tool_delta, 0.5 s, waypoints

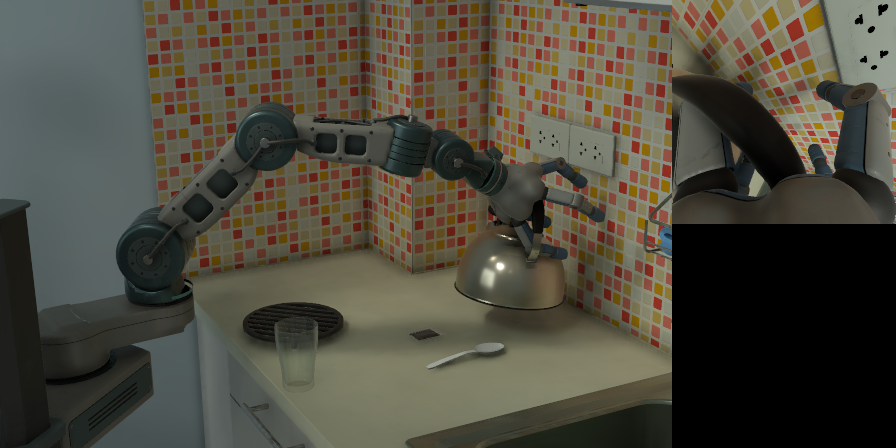R 382 486 1655, 82 50 28, 47 -31 -83, 113, tips 0 -65 158, 68 0 158, 0 67 158, -62 0 158. Camera 1589, -1 28 96, 100 3 0

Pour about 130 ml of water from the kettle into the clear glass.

R487516483502498502522t500478492i500500500m500500500r463500487
